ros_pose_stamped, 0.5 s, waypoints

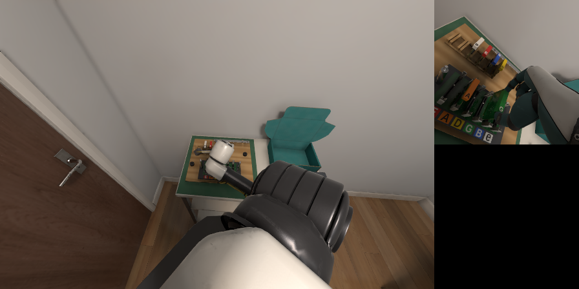R 314 -403 136, -7 -8 -99, 63 -78 2, 28, tips 15 17 124, 15 75 125, 6 45 63, -10 42 56, -22 42 51. Base. Head -47 49. Camera 42 -62 753, 44 -48 -76, -74 -68 0
pose: {position: {x: 0.3138, y: -0.4026, z: 0.1364}, orientation: {x: 0.942, y: 0.331, z: -0.047, w: 0.025}}
gripper: {position: 0.0277}
thumb: {thumb_x: 0.0153, thumb_y: 0.0171, thumb_z: 0.1242}
index: {index_x: 0.0153, index_y: 0.0747, index_z: 0.1253}
middle: {middle_x: 0.0061, middle_y: 0.0448, middle_z: 0.0628}
ring: {ring_x: -0.0104, ring_y: 0.0419, ring_z: 0.0563}
little: {little_x: -0.0221, little_y: 0.0417, little_z: 0.0512}
base: {forward: 0.0000, left: 0.0000, turn_left: 0.000}
head: {pan: -0.827, tilt: 0.862}

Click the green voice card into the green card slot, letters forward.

pose: {position: {x: 0.3155, y: -0.4039, z: 0.1302}, orientation: {x: 0.944, y: 0.327, z: -0.044, w: 0.019}}
gripper: {position: 0.0124}
thumb: {thumb_x: 0.0163, thumb_y: 0.0316, thumb_z: 0.1220}
index: {index_x: 0.0171, index_y: 0.0608, index_z: 0.1231}
ring: {ring_x: -0.0106, ring_y: 0.0422, ring_z: 0.0562}
little: {little_x: -0.0215, little_y: 0.0419, little_z: 0.0517}
